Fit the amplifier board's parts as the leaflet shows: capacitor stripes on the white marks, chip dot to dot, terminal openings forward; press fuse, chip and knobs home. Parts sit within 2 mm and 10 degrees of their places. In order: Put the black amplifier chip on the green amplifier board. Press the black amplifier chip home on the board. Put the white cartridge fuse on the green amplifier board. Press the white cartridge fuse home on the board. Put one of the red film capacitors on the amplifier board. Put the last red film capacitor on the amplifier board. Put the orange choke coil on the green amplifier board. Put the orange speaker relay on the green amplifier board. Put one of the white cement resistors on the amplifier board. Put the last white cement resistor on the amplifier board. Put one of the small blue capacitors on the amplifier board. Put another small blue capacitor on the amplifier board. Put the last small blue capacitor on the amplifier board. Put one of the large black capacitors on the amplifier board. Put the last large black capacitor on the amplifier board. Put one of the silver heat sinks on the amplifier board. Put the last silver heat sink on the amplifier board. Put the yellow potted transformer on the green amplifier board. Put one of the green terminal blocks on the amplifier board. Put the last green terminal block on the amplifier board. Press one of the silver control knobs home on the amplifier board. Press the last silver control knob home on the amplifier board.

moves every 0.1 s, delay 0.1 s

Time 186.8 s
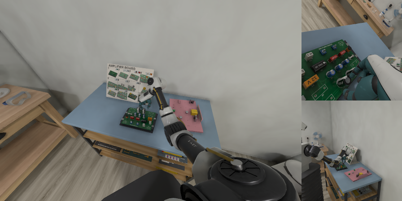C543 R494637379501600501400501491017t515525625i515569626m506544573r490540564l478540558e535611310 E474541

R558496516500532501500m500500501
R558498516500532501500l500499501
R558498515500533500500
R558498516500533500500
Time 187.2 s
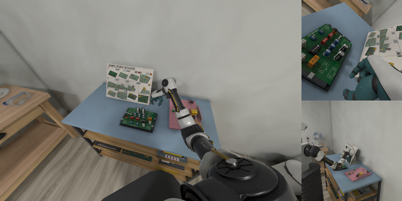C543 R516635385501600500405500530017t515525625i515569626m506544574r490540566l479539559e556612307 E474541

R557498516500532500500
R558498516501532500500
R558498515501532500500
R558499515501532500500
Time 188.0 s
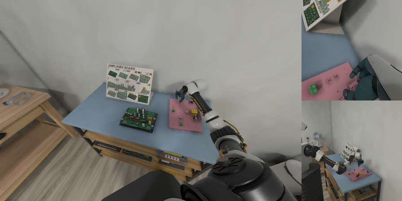C543 R562635399499600499463500593017t515525625i515569626m506544574r490540566l478539560e585603299 E474541

R555500515501530499500
R552501513501528500500
R543504511500522500500
R528508507500512499500
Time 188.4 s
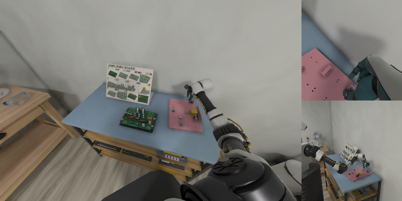C543 R584636405499600500503500600017t515525625i515569626m506544574r490540566l478539560e586600301 E474541

R515507503
R505504500
hold
hold
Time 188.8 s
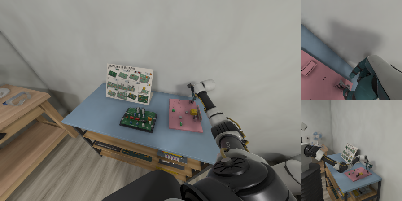C543 R592639407500600500514500599017t515525625i515569626m506544574r490540566l478539560e584600303 E474541

hold
R499502498t500504499i500496499
R499507498500501500500t500509498i501490498m500500499r500500499l501501498
R499510498t500503499i500496499m500500501r501500500l501500499
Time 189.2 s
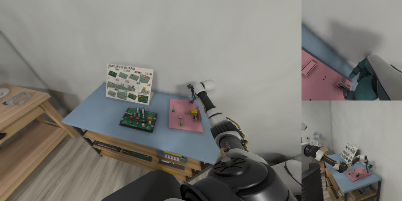C543 R592640407500600500514500599014t515527624i515567625m506544574r490540566l478539560e584600303 E474541

R498510499t501507498i501493498m500500498r500500498l500500498
R499509499t500499500i500501500m500500501r500500501l500500501
R499509498t501505499i501495499m500500498r500500499l500500499
Rt500509498i501491498m500500497r500500497l501500497
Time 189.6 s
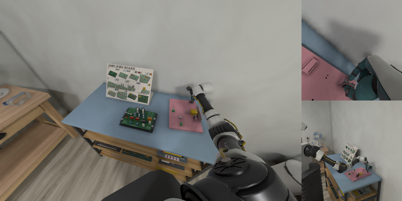C543 R592644407500600500515500599005t515532623i516561624m506543573r490540565l479539559e582602303 E474541

R499501498t500496501i499504501m500500501r500500501l500500501
Rt499493502i498507502l500500502
Rt499492502i498508502m500500502r500500502l500500502
Rt500497501i500503501m500500501r500500501l500500501
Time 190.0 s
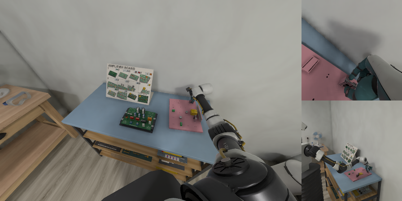C543 R591646407500600500515500599010t515529624i515564625m506543574r490540566l479539559e582602302 E474541

Rt500506500i500495500
Ri501494500
Rt500506500i501494500
Rt500505500i501494500
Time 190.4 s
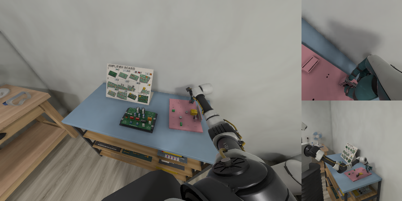C543 R591646407500600500515500599004t515533624i516561626m506543574r490540566l478539560e582602302 E474541

Rt500504500i500494500
Rt500503499i500496499
Rt501509497i502490496m500500498r500500498l500500498
Rt502516494i503484493m500500497r500500497l501500497
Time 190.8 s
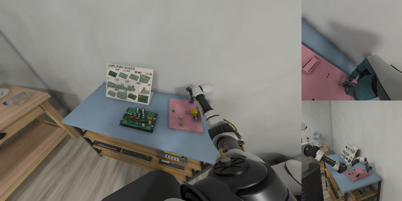C543 R591646407500600500515500599002t515534625i516558626m506543574r490540566l478539560e582602302 E474541

R499493499t502517494i503483493m500500497
R497484498t502518494m500500497r500500497l501501497
R487476498m500500497r500500497
R471474496m500500497r500500497l501500498
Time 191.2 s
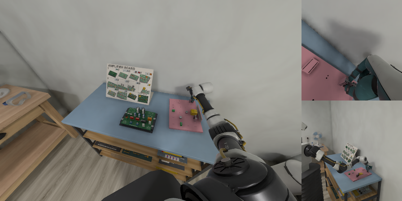C543 R591643407500600500515500599000t515535624i516557625m506543570r490540562l479539556e583602302 E474541

R455475496500499500500m500500497r500500497l500500498
R446478495
R440480495500499500500m500500497r500501497l500500498
R436482495500498500500
